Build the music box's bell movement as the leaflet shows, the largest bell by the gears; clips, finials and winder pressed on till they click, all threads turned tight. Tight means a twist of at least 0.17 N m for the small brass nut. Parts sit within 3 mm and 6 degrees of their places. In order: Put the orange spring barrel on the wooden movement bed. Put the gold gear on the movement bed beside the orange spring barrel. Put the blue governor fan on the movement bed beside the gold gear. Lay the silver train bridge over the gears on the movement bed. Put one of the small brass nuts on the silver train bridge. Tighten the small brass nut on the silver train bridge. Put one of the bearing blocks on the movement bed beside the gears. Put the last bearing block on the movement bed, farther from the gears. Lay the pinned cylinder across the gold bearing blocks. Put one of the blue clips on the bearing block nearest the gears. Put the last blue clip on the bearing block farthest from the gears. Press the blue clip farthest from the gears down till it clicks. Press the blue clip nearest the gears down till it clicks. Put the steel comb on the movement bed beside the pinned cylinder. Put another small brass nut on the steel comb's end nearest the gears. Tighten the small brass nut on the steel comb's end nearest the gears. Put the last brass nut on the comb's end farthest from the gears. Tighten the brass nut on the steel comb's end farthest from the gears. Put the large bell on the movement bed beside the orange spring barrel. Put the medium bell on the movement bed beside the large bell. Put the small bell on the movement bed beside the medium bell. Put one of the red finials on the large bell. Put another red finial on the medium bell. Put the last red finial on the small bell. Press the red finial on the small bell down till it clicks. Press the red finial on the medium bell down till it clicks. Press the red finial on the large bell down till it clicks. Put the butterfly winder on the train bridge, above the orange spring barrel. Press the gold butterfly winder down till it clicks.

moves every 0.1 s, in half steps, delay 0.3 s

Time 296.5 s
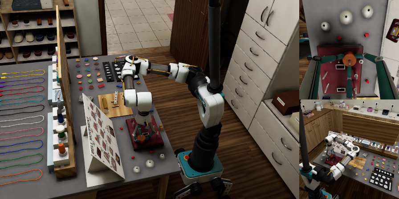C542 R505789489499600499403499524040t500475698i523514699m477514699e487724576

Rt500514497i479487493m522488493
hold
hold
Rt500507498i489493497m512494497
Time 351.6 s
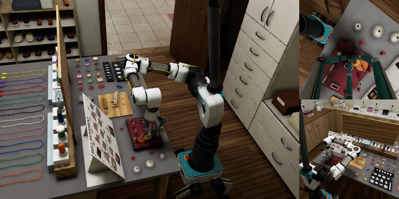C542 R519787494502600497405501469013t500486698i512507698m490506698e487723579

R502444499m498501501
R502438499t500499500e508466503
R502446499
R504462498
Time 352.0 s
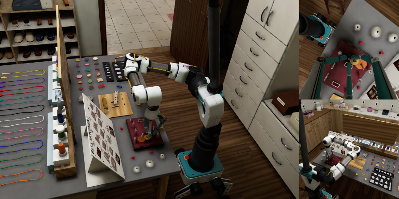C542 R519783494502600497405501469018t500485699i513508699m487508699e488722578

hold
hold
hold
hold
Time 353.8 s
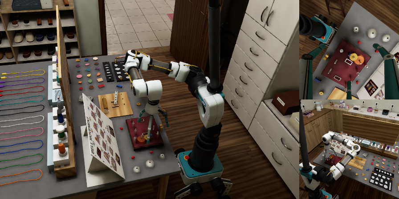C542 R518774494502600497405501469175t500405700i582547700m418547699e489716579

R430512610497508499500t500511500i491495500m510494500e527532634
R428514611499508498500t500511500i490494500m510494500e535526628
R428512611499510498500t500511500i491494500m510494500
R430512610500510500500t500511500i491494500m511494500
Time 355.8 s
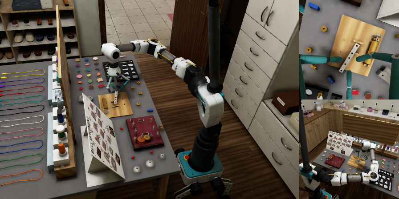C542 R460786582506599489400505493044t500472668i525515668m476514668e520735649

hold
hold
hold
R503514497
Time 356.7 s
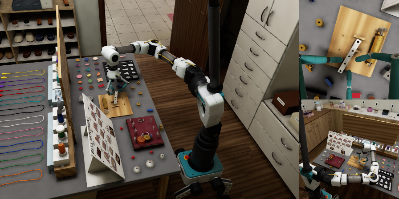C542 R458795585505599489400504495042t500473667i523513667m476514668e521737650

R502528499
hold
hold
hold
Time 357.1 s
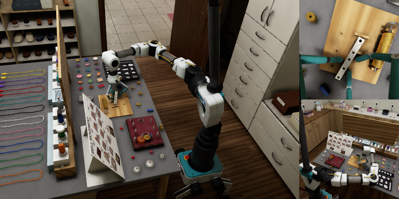C542 R458804585505599489400505496042t500473667i523513667m476514668e521738651

Rt500503500i498499500m502499500
Rt500505500i496498500m504498500
Rm504498500
Rt500505500i496498500m504498500
Rt500505500i496498500m504497500
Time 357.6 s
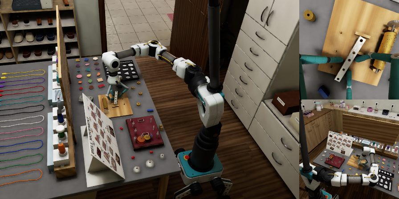C542 R458805585505599489400505496041t500473667i523513667m476514668e522739651

Rt500505500i496498500m504497500
Rt500501500i496497500m504497500
Rt500499500i496497500m504497500
Ri501500500m505497500
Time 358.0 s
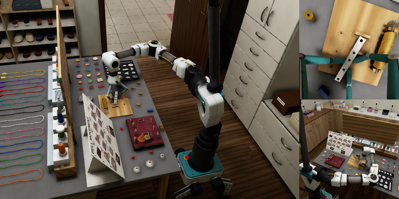C542 R458805585505599489400505496027t500481667i517510667m482510667e522739651

Rm505497500
Ri502501500m505497500
Rt500502499i497498499m502498498
Rt500507497i492496497m505496496
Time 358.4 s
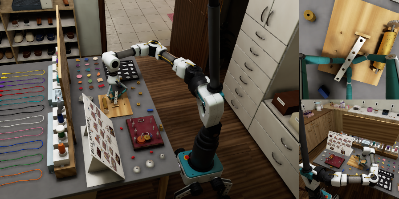C542 R458805585505599489400505496023t500480668i515509667m486508668e522739651

Rt500510494i489493494m508494493
Rt500511494i490494495m509493493
Rt500511495i493493496m509492494
Ri496493498
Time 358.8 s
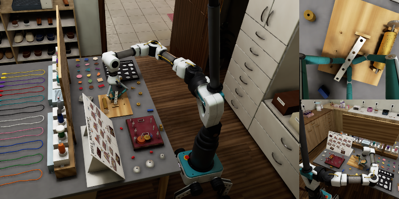C542 R458805585505599489400505496018t500481667i512508666m489508667e522739651

Rt500508497i498493499m506493496
Ri496494498m506494496
hold
hold
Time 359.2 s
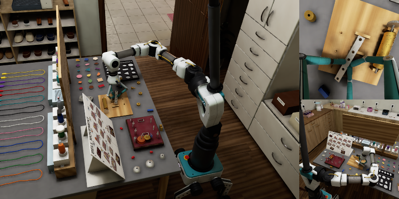C542 R458805585505599489400505496010t500483665i506507663m494506665e522739651

R505484491502508499500
R510470483502518499500
R520462465503540497500
R529462451504560494500
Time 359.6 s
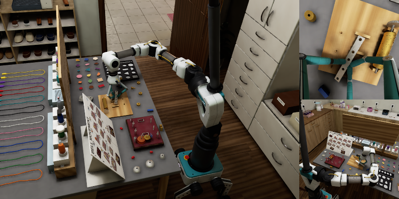C542 R458805585505599489400505496010t500483666i505507663m494506665e522739651

R533466440506576493500
R535468435506582493500e479486481
R538468436506584493500
R540468435505586491500
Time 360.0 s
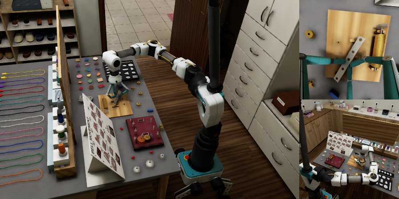C542 R460800580505599489401507516009t500483666i505507663m494505665e520738650

R538470436505586491500
R537470434505586491500
R537470434506584493500
R539470433506584493500e471484469
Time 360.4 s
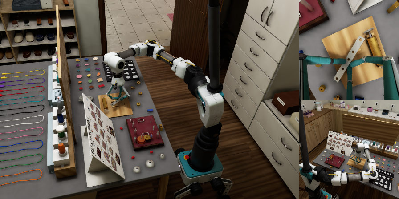C542 R467794568504599491426509566009t500483666i505507663m494505665e516735646

R538470436504586494500e473480468
R538470436504586494500
R538472436505586496500
R537476434505586496500
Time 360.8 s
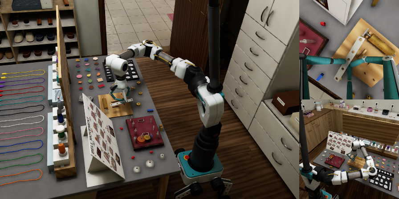C542 R473790557504600492468509594009t500483666i505507663m494505665e511733641

R537478434505586496500
R537480434504584494500
R540482435504584494500e474478455
R540484435505586496500e475474452
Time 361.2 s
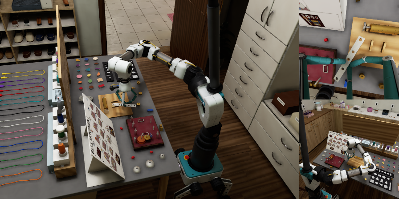C542 R479786546503600493519506598009t500483666i505507663m494505665e506730634

R538486436505586496500
R537488434503586497500
R537492434503586497500
R537492434504586498500
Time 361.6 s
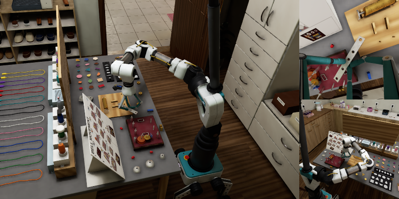C542 R485783536503600494559503581009t500483666i505507663m494505665e501726626

R538494436504586498500e480474443
R538496436504586498500
R538498436503586497500
R538498436503586497500
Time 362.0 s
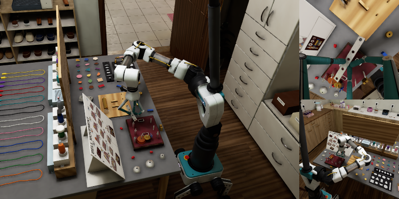C542 R491782524502600496594500535009t500483666i505507663m494505665e496722616

R539500433504584498500
R537500434502584499500
R537500434502586499500
R538500436502586499500e496470434
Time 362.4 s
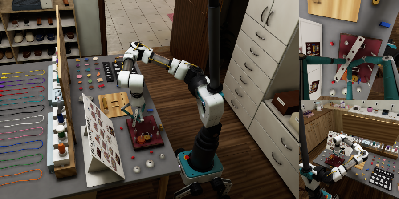C542 R498782513502600497599498484009t500483666i505507663m494505665e493717605

R538500436502586499500e499468431
R538500436503586501500e501470430
R536500437503584501500
R535504439502578499500
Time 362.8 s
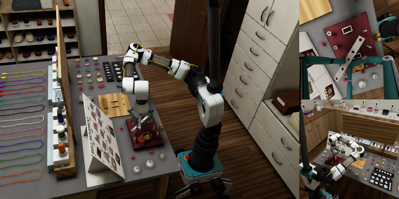C542 R504783502501600498578498438009t500483666i505507663m494505665e491713592

R528512453500560500500
R519520468500540500500
R511516485500522500500
hold
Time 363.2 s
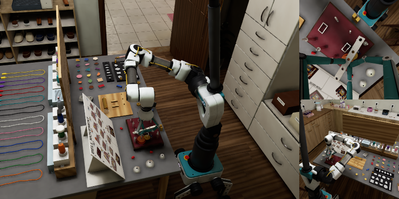C542 R509783491500600500540500408009t500483666i505507663m494505665e492707579

hold
hold
hold
R502496499510500502500
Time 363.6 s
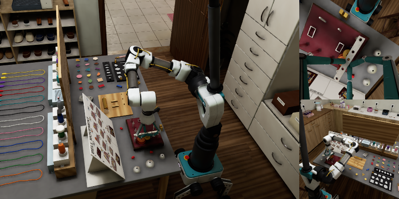C542 R511786488500600500527500404009t500483666i505507663m494505665e492707575

R503494501522500506500
R502496499539500510500
R502500499550500511500e531460385
R502502499548500510500e539452388
R503502501539500510500e541452413
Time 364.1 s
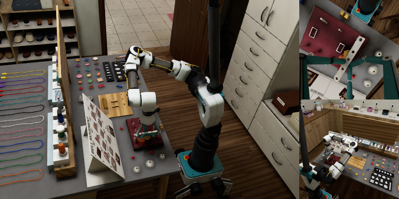C542 R511786489500600503527503404009t500483666i505507663m494505665e492706571

R503498501523500508500
R503498501
hold
R501498502
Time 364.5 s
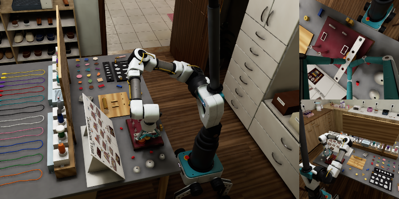C542 R511786491494595531526532409009t500483666i505507663m494505665e498698553

hold
hold
hold
R504498498499500498500
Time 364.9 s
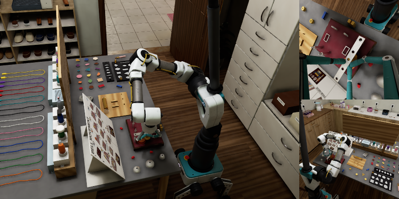C542 R510786491492593536526537410009t500483666i505507663m494505665e500696550

R501500497494500496500
R501500497487502495500
R501504497
R502508499492500497500
R504510498
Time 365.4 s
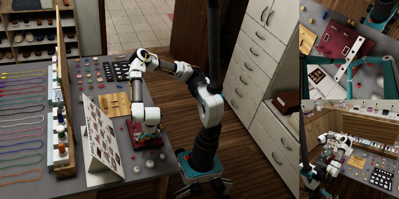C542 R510786491493594535526535410009t500483666i505507663m494505665e500697551

R503512497
R502510499
R502510499
R502512499
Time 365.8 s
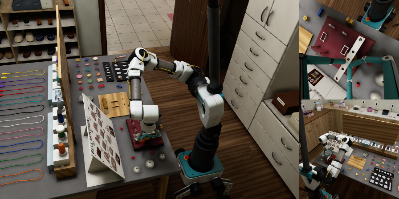C542 R510788491495595530526530408009t500483666i505507663m494505665e498698555

R502512499
R504512498
R504510498
hold
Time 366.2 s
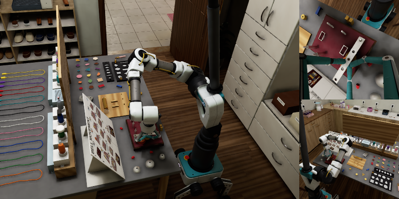C542 R510790491495596529526529408009t500483667i505507663m494505665e497699554

hold
R502498499
hold
hold
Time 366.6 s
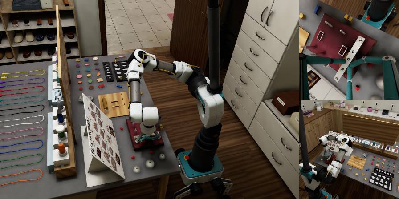C542 R510792491495595529526530408009t500483666i505507663m495505665e497700554

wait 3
Rt500508496i499496499m504496497
Rt500502498i506500502m496501500
Rt500493500i515505504m486506502
Rt500490501i518507504m482509502
Rt500489502i515507503m483508502
Rt500495501i507503501m492504501
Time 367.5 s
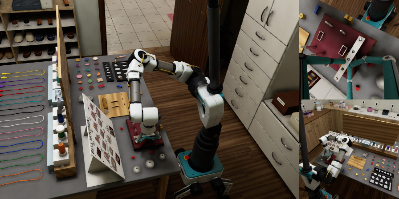C542 R510792491495595529526530408011t500483666i507507664m493506665e497700554

Rt500499500m498501500
hold
R504490498
R504472498
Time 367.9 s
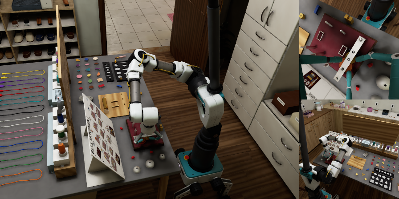C542 R510792491495595529526530408043t500472667i524514667m475514667e497700554

R502446499
R502422499e523450512
R502414499e532438508
R503422497e535438505
R504444498e526456504
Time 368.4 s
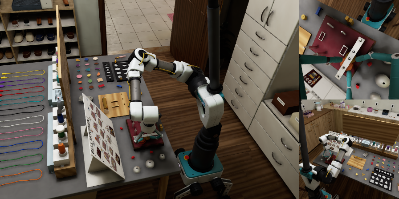C542 R510788491495595529526530408043t500472667i524513667m476514667e498698555

R502470499
hold
hold
hold
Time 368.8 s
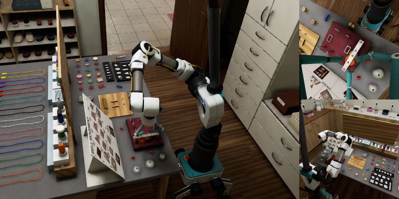C542 R510775491495596529526529408043t500472667i524513667m476514667e503688556

Rt500498503i501501503m499501503
Rt500484516i512507516m488507516
Rt500460529i533520529m467519529
Rt500446527i550529527m451528527
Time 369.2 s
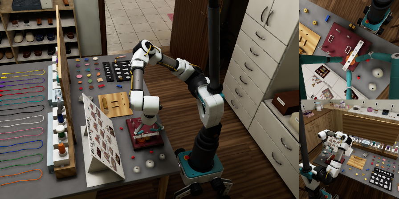C542 R510774491495595529526530408043t500472667i524513667m476514667e504687557

Rt500457515i543525515m457525515
Ri524514503
Rt500488500i509505500m491505500
Rt500493499
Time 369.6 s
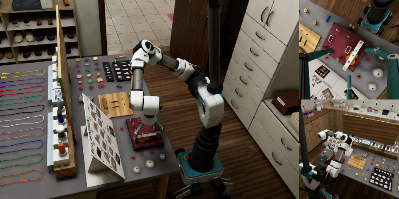C542 R510774491495595529526530408144t500422699i568539699m432539699e504687557

hold
R501500506500496500500t500506500i495497500m505497500
R498502525498488496500t500512500i490494500m510494500
R494506553495476493500t500512500i490495500m510494500
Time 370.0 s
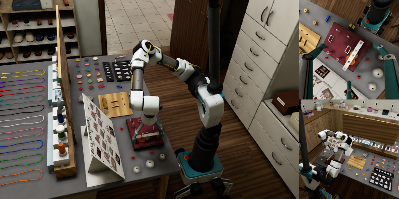C542 R510774491495595529526530408175t500404700i584548700m417548700e504687557

R489510585493462488500t500511500i491495500m510494500
R485514608491450484500t500511500i491495500m510494500
R485518622491442484500t500511500i491494500m510495500
R484518626489440485500t500511500i491495500m510495500
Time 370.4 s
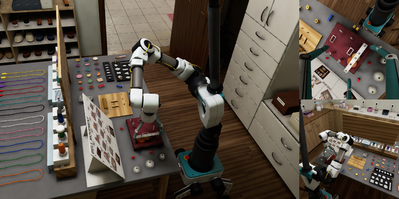C542 R509775496495596527535527411155t500417700i573543700m427542700e503687561

R485518628489438485500t500511500i491495500m510494500
R483518629490438487500t500511500i491495500m510494500
R483520629491438489500t500511500i491495500m510494500e528562667
R482520627491438489500t500511500i491494500m510494500e543562662
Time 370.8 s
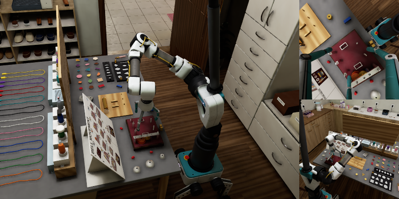C542 R506778517496598519566517427127t500431700i562536700m440535700e499693587

R482518627490436491500t500511500i491494500m510494500
R485518628490436491500t500512500i490494500m510494500
R485518628491436493500t500512500i490495500m510494500
R483520624489438494500t500512500i490494500m510494500
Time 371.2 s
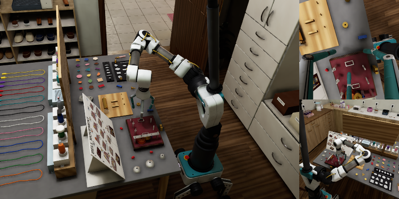C542 R503782539498599511589507455099t500446700i551529700m453527700e502703616

R484522620490440496500t500512500i490494500m510494500
R488528599492452497500t500512500i489494500m511494500
R494536561496468500500t500513500i489494500m511494500
R498534525t500506500i489494500m510494500
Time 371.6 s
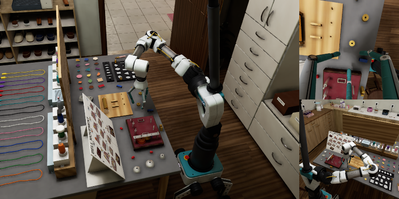C542 R500786561499600502600501491070t500461700i539522700m465520700e516717643

R502522504t500505500i490494500m505497500
Ri495497500m503498500
Rt500504499i497498499m503498499
Rt500501500m501499500
